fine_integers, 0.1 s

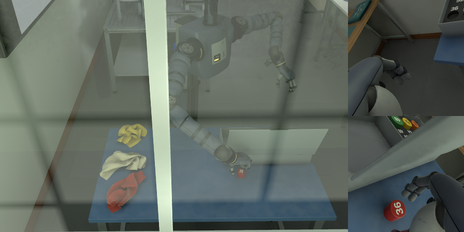R 525 -332 57, 3 12 -99, 28 95 12, 58, tips 15 10 125, 24 83 126, 6 83 125, -10 41 66, -22 39 60. L 397 281 163, 0 0 -100, -100 1 0, 60, tips 15 -9 124, 24 -84 125, 7 -85 125, -10 -40 66, -21 -39 60. Base. Camera 1127 -1390 1272, -56 57 -60, 72 69 -2
52492,-33218,5660,4437,30887,1874,5782,1502,1003,12457,2355,8293,12555,637,8276,12532,-979,4063,6626,-2151,3865,5990,39673,28070,16281,-22126,22278,-36,6035,1452,-912,12393,2399,-8442,12537,657,-8452,12472,-993,-4049,6600,-2144,-3934,5967,0,0,0

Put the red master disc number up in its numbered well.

52475,-33002,5658,4372,30905,1872,5800,1491,1031,12457,2351,8288,12557,636,8293,12535,-981,4069,6634,-2131,3858,5988,39662,28059,16306,-22125,22275,-37,6023,1457,-905,12393,2397,-8461,12538,654,-8471,12475,-994,-4050,6612,-2121,-3937,5971,1,-3,2
